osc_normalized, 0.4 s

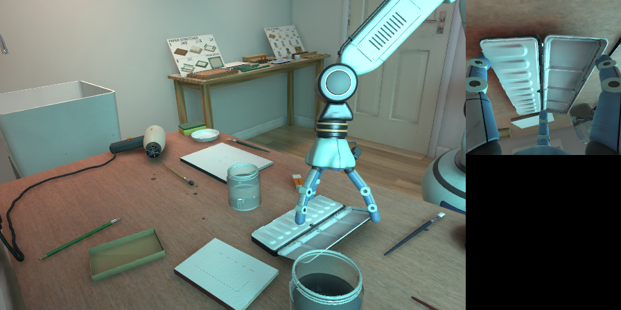R 478 -152 34, 27 15 -95, 51 81 27, 142, tips 0 -90 142, 78 47 142, -66 38 148. Base. Camera 964 163 409, -58 -71 -39, -76 65 -7

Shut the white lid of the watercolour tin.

[-0.013, -0.046, 0.074, 0.236, -0.007, 0.008, -0.94, -0.006, 0.005, -0.001, 0.007, -0.005, -0.003, 0.000, 0.000, 0.000, 0.000, 0.000, 0.000]
